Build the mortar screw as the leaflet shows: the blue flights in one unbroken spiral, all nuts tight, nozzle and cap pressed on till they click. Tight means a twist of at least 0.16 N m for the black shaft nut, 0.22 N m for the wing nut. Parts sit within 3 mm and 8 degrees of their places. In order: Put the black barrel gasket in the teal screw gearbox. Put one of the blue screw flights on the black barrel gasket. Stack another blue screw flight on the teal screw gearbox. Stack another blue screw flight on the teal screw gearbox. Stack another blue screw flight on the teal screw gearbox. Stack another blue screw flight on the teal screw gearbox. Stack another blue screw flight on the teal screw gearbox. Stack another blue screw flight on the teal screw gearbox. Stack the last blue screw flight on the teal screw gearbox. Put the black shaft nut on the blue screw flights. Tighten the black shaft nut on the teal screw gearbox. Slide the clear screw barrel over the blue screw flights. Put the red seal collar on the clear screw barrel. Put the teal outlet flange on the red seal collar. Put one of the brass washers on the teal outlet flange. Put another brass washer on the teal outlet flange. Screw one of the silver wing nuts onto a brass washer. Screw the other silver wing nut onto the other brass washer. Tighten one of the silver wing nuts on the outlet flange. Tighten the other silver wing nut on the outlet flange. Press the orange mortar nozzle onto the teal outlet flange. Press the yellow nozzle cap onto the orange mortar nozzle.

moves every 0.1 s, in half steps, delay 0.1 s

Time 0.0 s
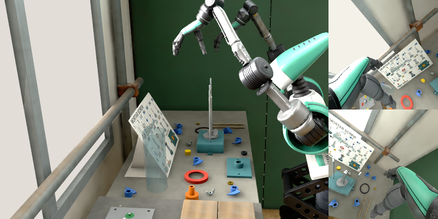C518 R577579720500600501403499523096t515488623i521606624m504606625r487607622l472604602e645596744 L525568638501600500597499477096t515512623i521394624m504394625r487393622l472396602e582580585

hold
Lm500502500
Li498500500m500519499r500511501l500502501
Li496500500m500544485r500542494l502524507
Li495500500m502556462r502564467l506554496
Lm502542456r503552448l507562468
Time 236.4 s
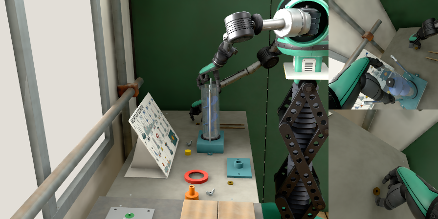C518 R537688767498600500412498547026t515518624i515575625m506543574r490540566l479539559e636601761 L550622688501600500579499439081t515503625i524407626m506407626r490457556l478458551e568539594

L502508500
L502510501
L500496500
hold
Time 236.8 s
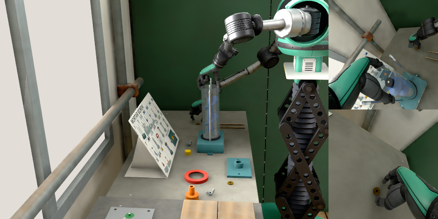C518 R537688767498600500412498547026t515518624i515575625m506543574r490540566l479539559e636601761 L550622688501600500579499439081t515503625i524407626m506407626r490457556l478458551e568540594

hold
hold
hold
L502498500
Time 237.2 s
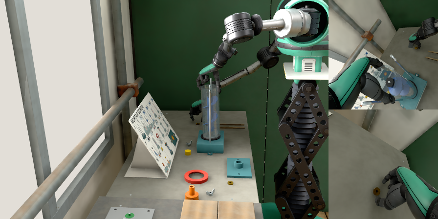C518 R537688767498600500412499547026t515518624i515575625m506543574r490540566l479539559e636601761 L550622688501600499579498439081t515503625i524407626m506407626r490457556l478458551e568540594

hold
L500500500
L500504500
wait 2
L500504498
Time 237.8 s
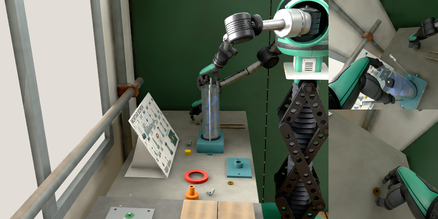C518 R537688767498600500412498547026t515518624i515575625m506543574r490540566l479539559e636601761 L550622688501600500579499439081t515503625i524408626m506407626r490457556l478458551e568540594

Lt501469501i498520500
hold
L500498498499500502500
L501494498
L501490498499500502500
hold
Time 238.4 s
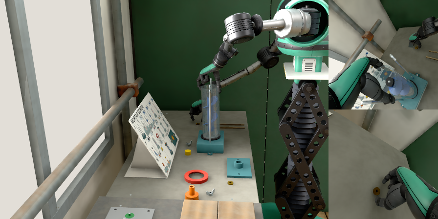C518 R537688767498600500412498547026t515518624i515575625m506543574r490540566l479539559e636601761 L550622688500600499579499439081t515503625i524408626m506407626r490457556l478458551e568540594

L500494500
L500502502
L502506501
L502510501
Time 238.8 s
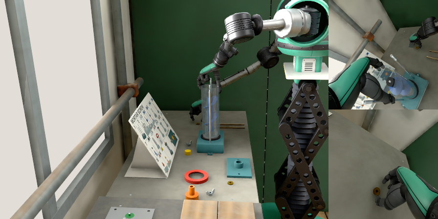C518 R537688767498600500412498547026t515518624i515575625m506543574r490540566l479539559e636601761 L550622688500600499579500439081t515503625i524408626m506407626r490457556l478458551e568540594

L500510500
L500496500
hold
hold
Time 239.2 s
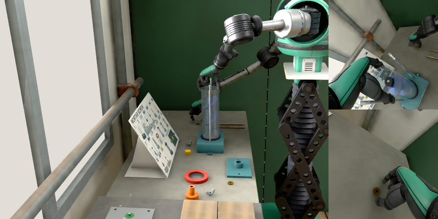C518 R537688767498600500412498547026t515518624i515575625m506543574r490540566l479539559e636601761 L550623688499600499579500439081t516503625i524408626m506407626r490457556l478458551e568541594

hold
hold
hold
L500500500t500469500
L500504500
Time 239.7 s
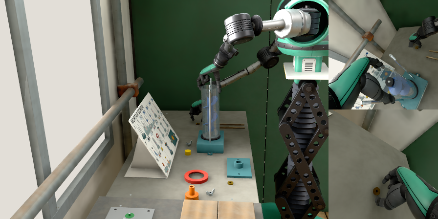C518 R537688767498600500412498547026t515518624i515575625m506543574r490540566l479539559e636601761 L550622688500600499579500439081t515503625i524408626m506407626r490457556l478458551e568541594

hold
hold
hold
hold
L501492498
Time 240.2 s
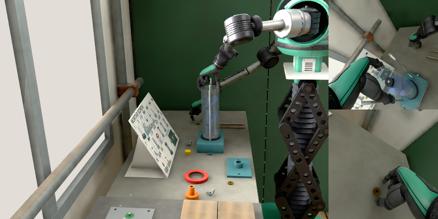C518 R537688767498600500412498547026t515518624i515575625m506543574r490540566l479539559e636601761 L550623688499600499579500439081t515503625i524408626m506407626r490457556l478458551e568541594

L501488498498500499500
L501486498
L500490500
L500496500500500498500
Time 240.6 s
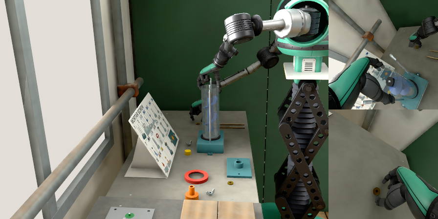C518 R537688767498600500412498547026t515518624i515575625m506543574r490540566l479539559e636601761 L550622688500600498579499439081t515503625i524408626m506407626r490457556l478458551e568541594

L500502500
L502506500
L502508501
L502510501
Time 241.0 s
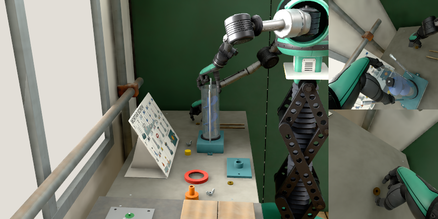C518 R537688767498600500412498547026t515518624i515575625m506543574r490540566l479539559e636601761 L550622688500600499579499439081t515503625i524408626m506407626r490457556l478458551e568541594

L500496500
L500496498
hold
hold
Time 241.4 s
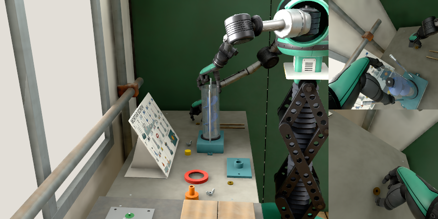C518 R537688767498600500412498547026t515518624i515575625m506543574r490540566l479539559e636601761 L550622688500600498579499439081t515504625i524408626m506408625r490457556l478458551e568541594

hold
hold
L502502500t499469501i499519500m500517499
L502504500
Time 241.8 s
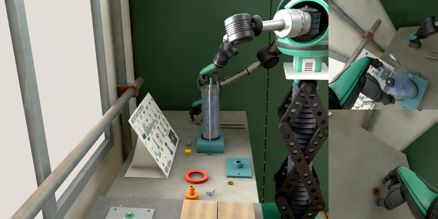C518 R537688767498600500412498547026t515518624i515575625m506543574r490540566l479539559e636601761 L550622688500600498579499439081t515504625i524408626m506408625r490457556l478458551e568541594

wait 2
L501502498
L501496498
L501492498499500496500
L502490500
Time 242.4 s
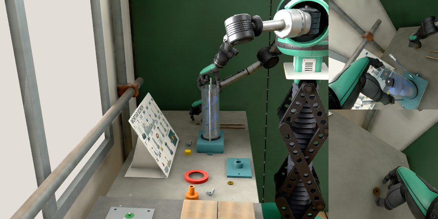C518 R537688767498600500412498547026t515518624i515575625m506543574r490540566l479539559e636601761 L550622688500600499579499439081t514503625i524408626m506407626r490457556l478458551e568541594

hold
L504498499t501469501
L502504500
L502508500
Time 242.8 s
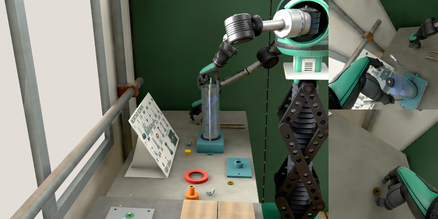C518 R537688767498600500412498547026t515518624i515575625m506543574r490540566l479539559e636601761 L550622688501600499579499439081t514503625i524408626m506407626r490457556l478458551e568541594

L502510500
L502512500
L500496498t502469501
hold
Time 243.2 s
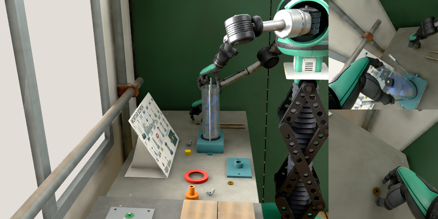C518 R537688767498600500412498547026t515518624i515575625m506543574r490540566l479539559e636601761 L551622688501600499579499439081t514504625i524408626m506407626r490457556l478458551e568542594

hold
hold
hold
hold
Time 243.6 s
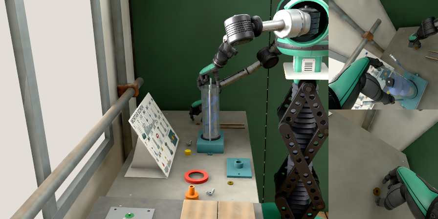C518 R537688767498600500412499547026t515518624i515575625m506543574r490540566l479539559e636601761 L550622688501600499579498439081t515503625i524408626m506407626r490457556l478458551e568542594

L503502497
L501504498
L501504498
hold
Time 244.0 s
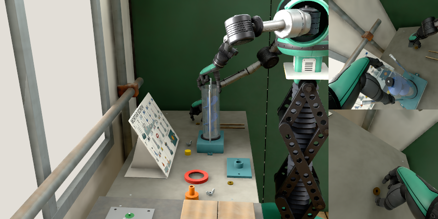C518 R537688767498600500412498547026t515518624i515575625m506543574r490540566l479539559e636601761 L550622688501600499579499439081t515503625i524408626m506407626r490457556l478458551e568542593

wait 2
L501500498497500497500
L501494498
L503492497497500497500
L503492497497500497500t502470501i498520500
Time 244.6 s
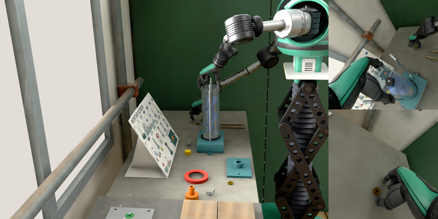C518 R537688767498600500412499547026t515518624i515575625m506543574r490540566l479539559e636601761 L550622688501600499579498439081t515503625i524408626m506407626r490457556l478458551e568542593

hold
L504500499
L504504499
L502508500
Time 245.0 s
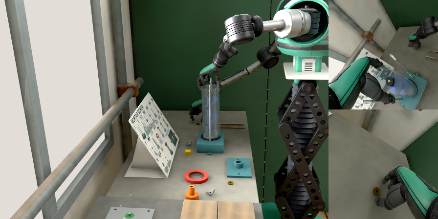C518 R537688767498600500412498547026t515518624i515575625m506543574r490540566l479539559e636601761 L550622688501600499579498439081t516503625i524407626m506407626r490457556l478458551e568541593

L502510500
L501496498498500499500
hold
hold
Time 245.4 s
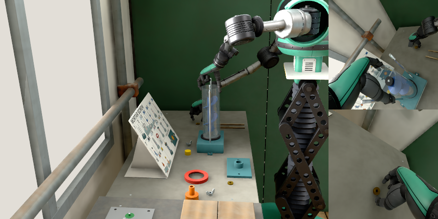C518 R537688767498600500412498547026t515518624i515575625m506543574r490540566l479539559e636601761 L551622687500600499579499439081t516503625i524407626m506407626r490457556l478458551e568542593

hold
hold
hold
L502502500497500495500t499470501
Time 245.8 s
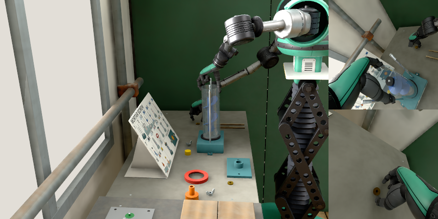C518 R537688767498600500412498547026t515518624i515575625m506543574r490540566l479539559e636601761 L550622687501600498579499439081t516503625i524407626m506407626r490457556l478458551e568542593

L502504500
hold
L503504497
hold
hold
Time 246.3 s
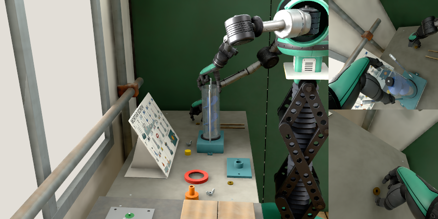C518 R537688767498600500412498547026t515518624i515575625m506543574r490540566l479539559e636601761 L550622688501600498579498439081t516503625i524407626m506407626r490457556l478458551e568542594

L501502498
L501496498497500495500
L502492500496500493500
L502490500496500493500
L504492499
L506498499
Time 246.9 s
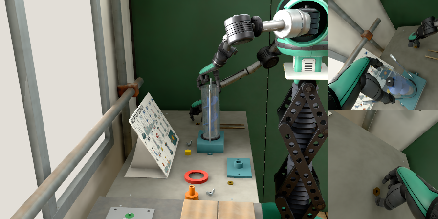C518 R537688767498600500412499547026t515518624i515575625m506543574r490540566l479539559e636601761 L550622688503600498579496439081t516503625i524407626m506407626r490457556l478458551e568541594

L504498499497500497500
hold
L503496497497500497500
hold
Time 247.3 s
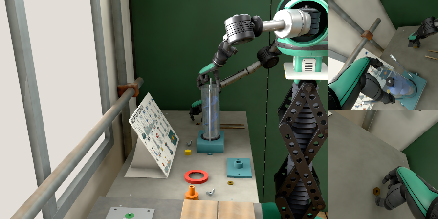C518 R537688767498600500412498547026t515518624i515575625m506543574r490540566l479539559e636601761 L550622688503600498579497439081t515503625i524407626m506407626r490457556l478458551e568541594

hold
hold
L504500499497500495500
L504502499t498470501i498522500
L504502499
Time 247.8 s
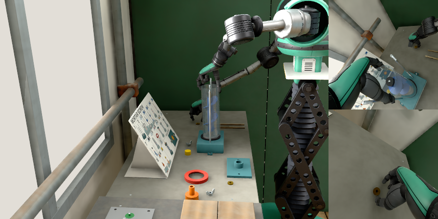C518 R537688767498600500412498547026t515518624i515575625m506543574r490540566l479539559e636601761 L550622688503600498579496439081t515503625i524407626m506407626r490457556l478458551e568541594

hold
hold
L505498497497500495500
L505494497
L506490499496500493500
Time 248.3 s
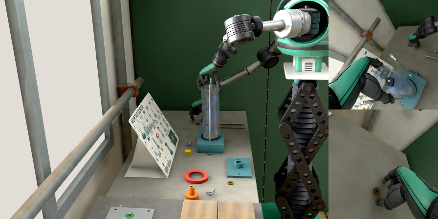C518 R537688767498600500412499547026t515518624i515575625m506543574r490540566l479539559e636601761 L550622688503600498579496439081t514502625i524407626m506406626r490457556l478458551e568542594

L506486499
hold
L505496497
L505502497t501471501m501520498
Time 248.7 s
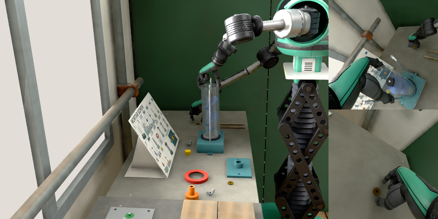C518 R537688767498600500412499547026t515518624i515575625m506543574r490540566l479539559e636601761 L550621688504600498579496439081t514502625i524406626m506406626r490457556l478458551e568541593

L506506499
L506510499
L506512499
L506512499
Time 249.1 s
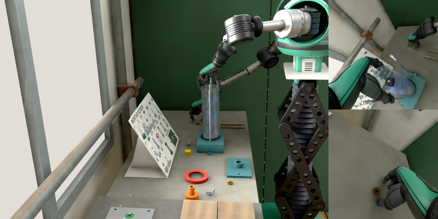C518 R537688767498600500412498547026t515518624i515575625m506543574r490540566l479539559e636601761 L551622688504600498579496439081t514502625i524407626m506406626r490457556l478458551e568542594

L501496498500500498500
hold
hold
L502498501497500497500
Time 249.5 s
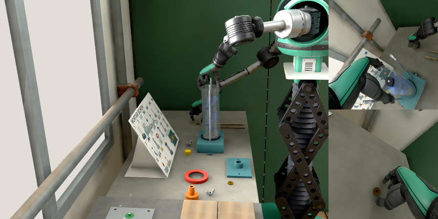C518 R537688767498600500412498547026t515518624i515575625m506543574r490540566l479539559e636601761 L550622688503600499579497439081t514503625i524407626m506406626r490457556l478458551e568542593

hold
hold
L501500498
L501504498
hold
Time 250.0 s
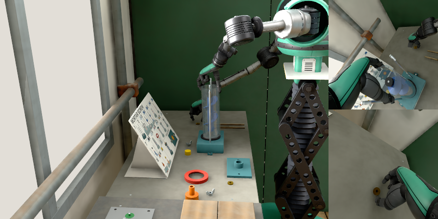C518 R537688767498600500412498547026t515518624i515575625m506543574r490540566l479539559e636601761 L550622688503600499579497439081t514503625i524407626m506406626r490457556l478458551e568542593

hold
Lt502470501m500519498
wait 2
L501496498498500499500
L501490496
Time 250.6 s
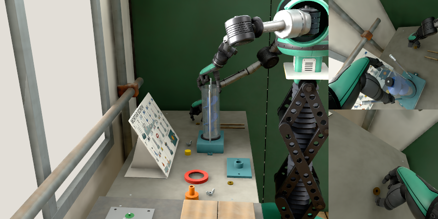C518 R537688767498600500412498547026t515518624i515575625m506543574r490540566l479539559e636601761 L551622688503600499579497439081t515503625i524407626m506406626r490457556l478458551e568543593

L500490498498500500500
L500492500499500502500
hold
hold
